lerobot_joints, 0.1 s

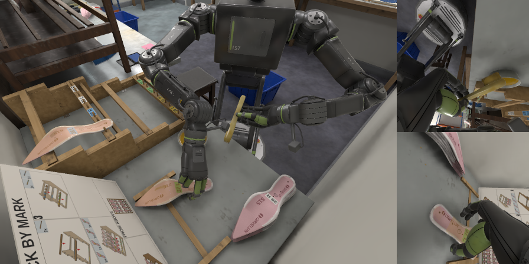R joints 78 21 -82 72 45 -62 19, 661 -95 837, 21 -34 -92, 84 54 -1, 64, tips 15 7 125, 24 86 125, 6 87 125, -10 40 66, -21 39 60. L joints 60 41 -60 99 -61 75 -29, 416 17 918, -4 -100 -3, 49 -5 87, 4, tips 12 -38 123, 21 -55 126, 3 -59 124, -14 -59 120, -28 -65 110. Torso joints 333. Base. Camera 925 11 1387, -64 -18 -75, -26 97 -1
{"right_j1.pos": 77.9, "right_j2.pos": 20.8, "right_j3.pos": -82.4, "right_j4.pos": 72.4, "right_j5.pos": 44.5, "right_j6.pos": -61.7, "right_j7.pos": 18.7, "right_grip.pos": 67, "right_thumb_x.pos": 15.0, "right_thumb_y.pos": 7.4, "right_thumb_z.pos": 124.5, "right_index_x.pos": 23.6, "right_index_y.pos": 86.4, "right_index_z.pos": 125.2, "right_middle_x.pos": 6.2, "right_middle_y.pos": 86.6, "right_middle_z.pos": 125.4, "right_ring_x.pos": -9.7, "right_ring_y.pos": 40.2, "right_ring_z.pos": 66.4, "right_little_x.pos": -21.4, "right_little_y.pos": 39.0, "right_little_z.pos": 60.1, "left_j1.pos": 59.5, "left_j2.pos": 41.2, "left_j3.pos": -60.1, "left_j4.pos": 99.3, "left_j5.pos": -60.6, "left_j6.pos": 75.1, "left_j7.pos": -28.9, "left_grip.pos": 4, "left_thumb_x.pos": 12.2, "left_thumb_y.pos": -38.0, "left_thumb_z.pos": 122.8, "left_index_x.pos": 21.2, "left_index_y.pos": -54.8, "left_index_z.pos": 126.3, "left_middle_x.pos": 3.5, "left_middle_y.pos": -58.5, "left_middle_z.pos": 124.3, "left_ring_x.pos": -13.7, "left_ring_y.pos": -58.9, "left_ring_z.pos": 120.2, "left_little_x.pos": -27.9, "left_little_y.pos": -64.7, "left_little_z.pos": 109.6, "t1.pos": 332.8, "forward.pos": 0.0, "left.pos": 0.0, "turn_left.pos": 0.0}

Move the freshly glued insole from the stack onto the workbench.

{"right_j1.pos": 76.9, "right_j2.pos": 20.7, "right_j3.pos": -82.5, "right_j4.pos": 71.0, "right_j5.pos": 44.1, "right_j6.pos": -60.2, "right_j7.pos": 18.2, "right_grip.pos": 67, "right_thumb_x.pos": 15.1, "right_thumb_y.pos": 7.5, "right_thumb_z.pos": 124.5, "right_index_x.pos": 23.3, "right_index_y.pos": 86.1, "right_index_z.pos": 125.6, "right_middle_x.pos": 6.2, "right_middle_y.pos": 86.8, "right_middle_z.pos": 125.5, "right_ring_x.pos": -9.8, "right_ring_y.pos": 40.2, "right_ring_z.pos": 65.6, "right_little_x.pos": -21.2, "right_little_y.pos": 39.0, "right_little_z.pos": 60.2, "left_j1.pos": 59.5, "left_j2.pos": 41.2, "left_j3.pos": -60.1, "left_j4.pos": 99.3, "left_j5.pos": -60.6, "left_j6.pos": 75.1, "left_j7.pos": -28.9, "left_grip.pos": 0, "left_thumb_x.pos": 13.8, "left_thumb_y.pos": -48.8, "left_thumb_z.pos": 118.9, "left_index_x.pos": 21.0, "left_index_y.pos": -47.0, "left_index_z.pos": 124.0, "left_middle_x.pos": 3.5, "left_middle_y.pos": -58.2, "left_middle_z.pos": 124.1, "left_ring_x.pos": -13.0, "left_ring_y.pos": -55.9, "left_ring_z.pos": 119.4, "left_little_x.pos": -27.9, "left_little_y.pos": -64.7, "left_little_z.pos": 109.6, "t1.pos": 332.9, "forward.pos": 0.0, "left.pos": 0.0, "turn_left.pos": 0.0}
